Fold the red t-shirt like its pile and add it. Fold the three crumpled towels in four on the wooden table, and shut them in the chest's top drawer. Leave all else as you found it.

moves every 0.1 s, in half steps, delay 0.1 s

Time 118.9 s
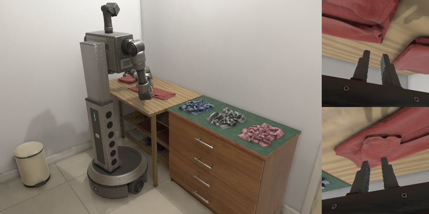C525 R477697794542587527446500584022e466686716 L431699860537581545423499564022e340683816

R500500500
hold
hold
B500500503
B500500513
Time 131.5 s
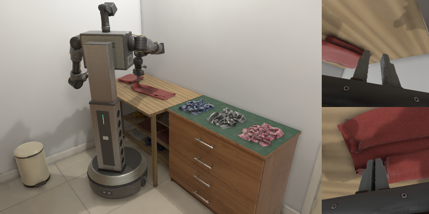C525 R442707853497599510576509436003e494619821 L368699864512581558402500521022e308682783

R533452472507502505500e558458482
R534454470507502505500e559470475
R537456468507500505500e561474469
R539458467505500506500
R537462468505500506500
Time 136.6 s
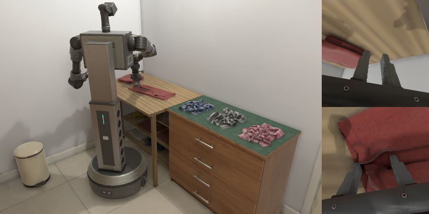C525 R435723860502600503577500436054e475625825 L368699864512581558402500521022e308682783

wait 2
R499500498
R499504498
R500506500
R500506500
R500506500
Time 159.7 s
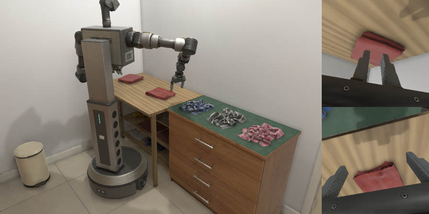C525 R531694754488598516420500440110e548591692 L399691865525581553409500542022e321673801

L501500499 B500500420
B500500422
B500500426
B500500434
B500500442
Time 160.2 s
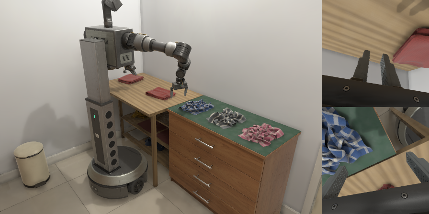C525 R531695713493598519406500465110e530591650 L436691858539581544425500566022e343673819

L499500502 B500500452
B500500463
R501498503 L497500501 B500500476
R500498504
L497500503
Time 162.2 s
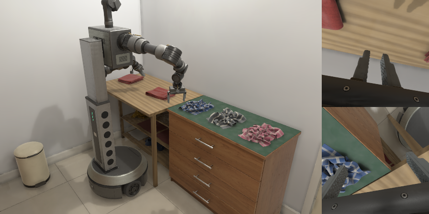C525 R526694692496598520402500481110e515591629 L455691850546581537437500578022e357673825

hold
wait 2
L502500499500502500500
L511496496504508500500
L530488484510520501500
L554478474519536500500
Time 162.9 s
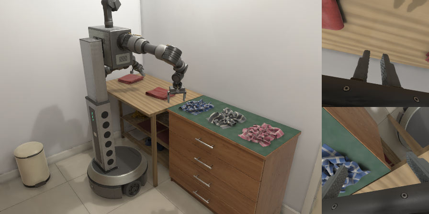C525 R526694692496598520402500481110e515591629 L456690849547580537439499579022e357673825

L576470456527552498500
L587464443535568500500
L593464425543580502500
L591468410551590504500
L579478406560598506500e569454575
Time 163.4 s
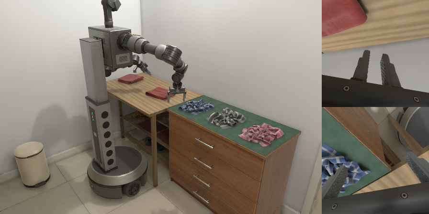C525 R526694692496598520402500481110e515591629 L475683837563572530483476595022e369669835

L559494401565604510500e571448567
L536510408567606513500e570438570
L509530427567604518500e565432568
L487546452568600524500e560426569
L470556481568594527500e554420563
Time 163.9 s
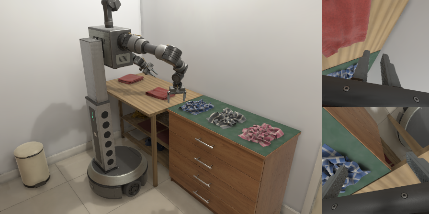C525 R526695692496598520402500481110e515591629 L488682814573568506558433546022e387655854

L454560509564586529500e548416560
L444560534557576533500e539420553
L441550550550564533500e535426542
L445540559542552531500e527434533
L451530558533540527500e520446525
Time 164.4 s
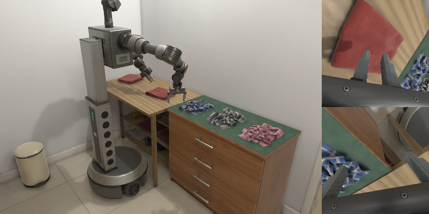C525 R526694692496598520402500481110e515591629 L477696817555584500576450460022e398635868

L463520548524528520500e516458518
L476512531515516514500
L488504514
hold
L500500500500500500500
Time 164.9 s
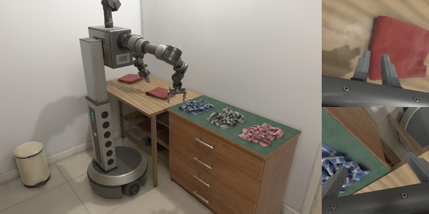C525 R526695692496598520402500481110e515591629 L468701827542591506571472435022e401626872

hold
L502500499500500500505
L508506498500500507500
L516514495498500515512
L525524492497500525500
L529532490495500534508
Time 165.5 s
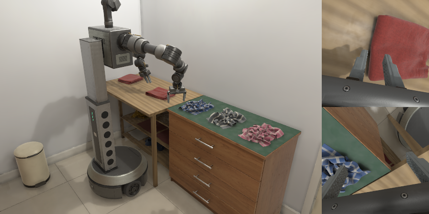C525 R526694692496598520402500481110e515591629 L470702827537593505572475435034e405626870

L526536489495500538500e587482450
L520536490495500538504e585476447
L512538493496500533500e571484448
L506540494498500527500
L502542496498500515500
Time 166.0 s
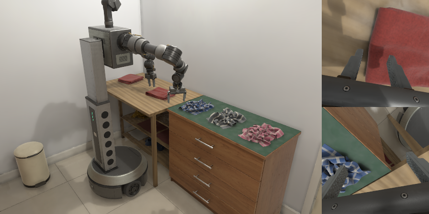C525 R526695692496598520402500481110e515591629 L476711824507600501576495436046e425622858

L502542496499500505500
L502540499
L501530497
L500516500
L500506500
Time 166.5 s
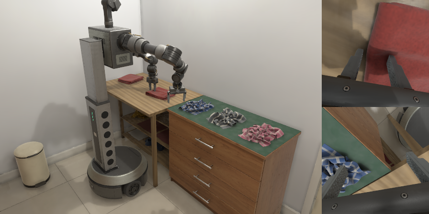C525 R526694692496598520402500481110e515591629 L477722823500600500577500436046e429627851

hold
hold
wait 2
L500502500
L500504500
L500506500
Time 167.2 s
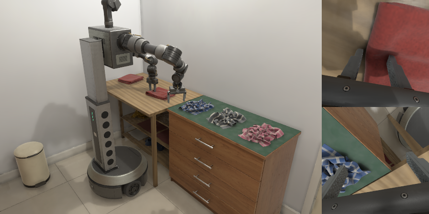C525 R526695692496598520402500481110e515591629 L477723823500600500577500436046e429627851

L500506500
L500506500
L500506500
L500506500
L500506500
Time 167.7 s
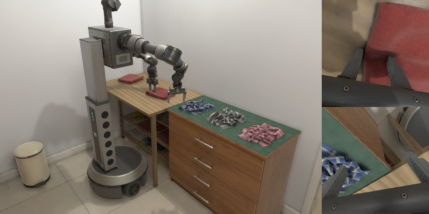C525 R526694692496598520402500481110e515591629 L477724823501600500577500436046e429628850

hold
hold
L498504501
L498506501
hold
L498504501501500502500
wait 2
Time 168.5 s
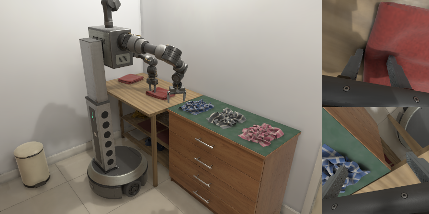C525 R526694692496598520402500481110e515591629 L477724823501600500577499436046e429628850

L500506500501500502495
hold
L502504499501500502490
L502504499
L502506499501500502495
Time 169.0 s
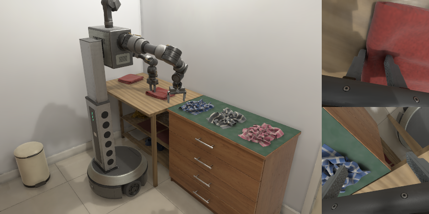C525 R526695692496598520402500481110e515591629 L477724823500600500577500436036e429628849

L502506496
L501506497500500500494
L503506498
L502506499501500502495
L502504499
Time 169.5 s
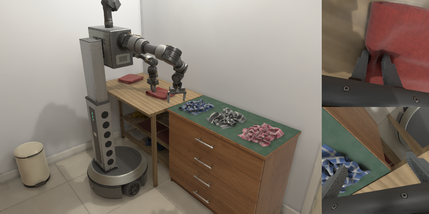C525 R526694692496598520402500481110e515591629 L478724822501600499577499436021e430628849

L502506499501500502494
L502506499
L501506497501500502494
L502506496
L502506496500500500497
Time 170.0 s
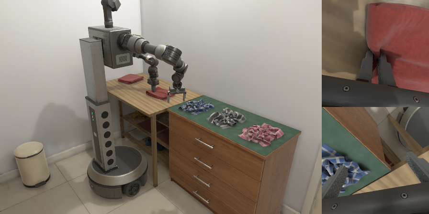C525 R526694692496598520402500481110e515591629 L479724822500600500577500436011e431628847

L502504496
L502506496
L504506495
L504506495
hold
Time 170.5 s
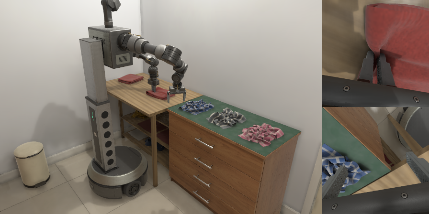C525 R526694692496598520402500481110e515591629 L480724821500600500577500436009e431628847

hold
L502504499
hold
L502506499
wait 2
L502488499
L504474495
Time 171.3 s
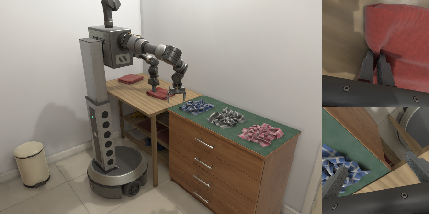C525 R526694692496598520402500481110e515591629 L480724821500600500577500436009e432628846

L506456494
L503444493e511464514
L503436498499500498500e510450524
L500436500496500498500e507440531
L498436501495500496500e502440534
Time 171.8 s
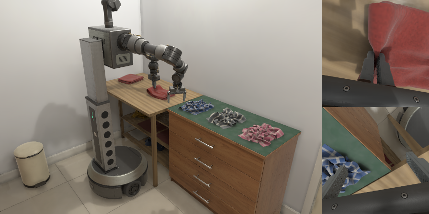C525 R526695692496598520402500481110e515591629 L481711820501600500577499436007e433621850

L499436503495500496500e498442532
L498436501495500496500e497442530
L497436502495500496500e491446531
L495436503495502496500
L496436505495502496500e491452524
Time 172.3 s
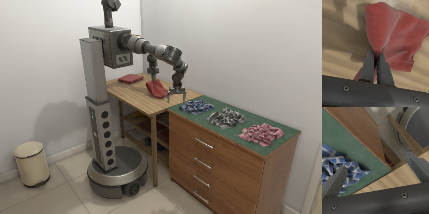C525 R526695692496598520402500481110e515591629 L480695820506600495577493436007e433606858

L493438504e495444519
L492438507499502498495e494444518
L489438509499502498500e487444522
L489436509496502498500e489436521
L486438511e482440520
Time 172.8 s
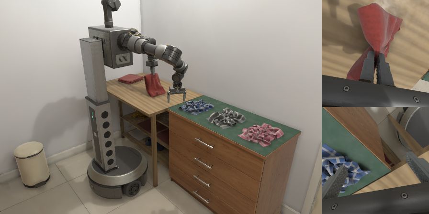C525 R526695692496598520402500481110e515591629 L479679822508599493575489435004e430592864

L484438512497502499500e480450521
L482440513498502497500e475454520
L482444513e475450520
L487452513497502499500e479448512
L491466508e485462509
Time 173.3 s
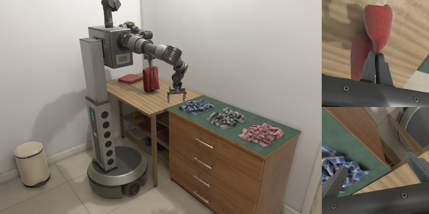C525 R526694692496598520402500481110e515591629 L474663825510599492574487434004e425578869

L495482503e491480505
hold
hold
hold
hold
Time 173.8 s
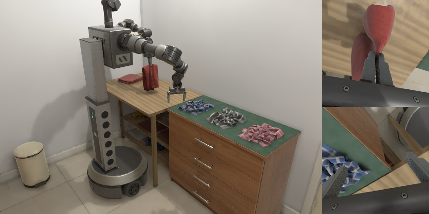C525 R526695692496598520402500481110e515591629 L474660826510599491574486434004e423573870

hold
hold
hold
hold
hold
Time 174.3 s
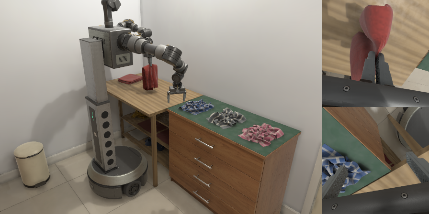C525 R526695692496598520402500481110e515591629 L474660826510599491574486434004e423573870

hold
hold
hold
hold
hold
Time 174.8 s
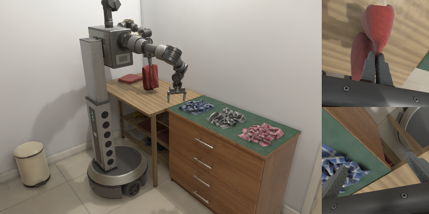C525 R526694692496598520402500481110e515591629 L474660826510599491574486434004e423573870

hold
hold
hold
hold
hold
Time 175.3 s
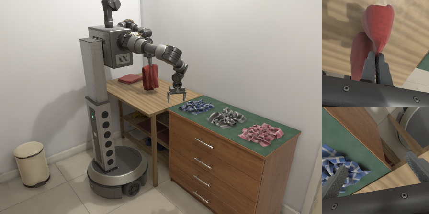C525 R526694692496598520402500481110e515591629 L474660826510599491574486434004e423573870

hold
hold
hold
hold
L487496510502506499500
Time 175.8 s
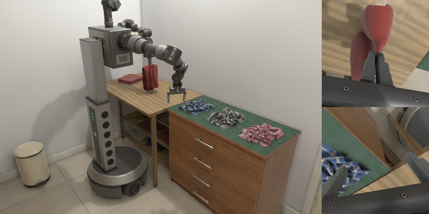C525 R526695692496598520402500481110e515591629 L474660826510599491574486434004e423573870

L475490520503512498500
L463486532507518496500
L457484538507522496500
L455482541507524496500
L457482545508524498500
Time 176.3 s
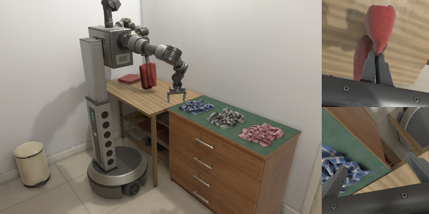C525 R526694692496598520402500481110e515591629 L466657832512599494564488424004e416571874

L458482546508524498500
L460482545508524498500
L461484547508524498500e445482524
L463486548509524495500e446484519
L464488550509524495500e441490522
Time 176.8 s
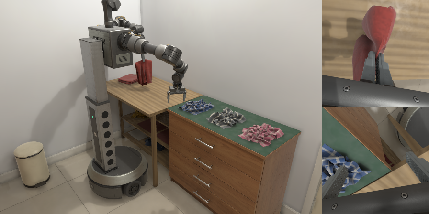C525 R526694692496598520402500481110e515591629 L456653844513599498546492411004e403567881

L464490550508524498500e443492518
L467492550508524498500
L468496552508524498500
L468496552508522498500
L469498554509522499500
